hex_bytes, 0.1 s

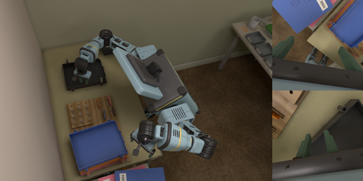R -258 1489 1043, -1 100 1, -95 -1 31, 32. L 124 1180 440, 0 100 0, -75 0 67, 110. Base. Camera 1611, 7 83 55, 100 -8 0

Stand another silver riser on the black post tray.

800800800800800800B60800800800800800800000810838809
